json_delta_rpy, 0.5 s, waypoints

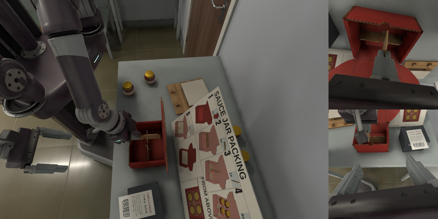R 248 -288 221, 70 33 -64, 51 -85 12, 94. L 405 -145 137, 33 17 -93, -40 91 3, 2. Base. Camera 572 -323 734, -16 46 -87, 94 33 1

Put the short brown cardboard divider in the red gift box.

{"right": {"position": {"x": -0.3, "y": 0.3, "z": 0.0}, "rotation": {"roll": 0.0, "pitch": -0.1, "yaw": 0.1}}, "left": {"position": {"x": 5.7, "y": -7.3, "z": -6.1}, "rotation": {"roll": -0.6, "pitch": -0.5, "yaw": 0.2}, "grip": 0.00}}
